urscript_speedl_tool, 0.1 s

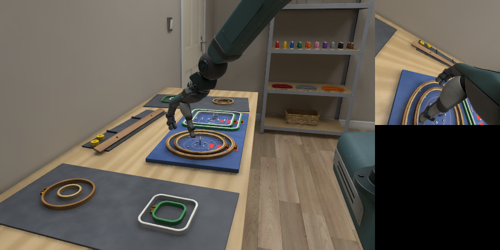R -22 308 820, 0 100 0, -67 -1 74, 80, tips 15 -8 124, 21 88 126, 4 87 125. Base. Camera 400, 0 34 94, 100 0 0

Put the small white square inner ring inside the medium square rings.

speedl(in_tool([0.000, 0.000, 0.000, 0.00, 0.00, 0.00]), a=5)
rq_move(93)
set_thumb([0.001, 0.036, 0.000])
set_index([0.000, -0.032, 0.001])
set_middle([0.000, -0.039, 0.001])
set_base([0.000, 0.000, 0.00])
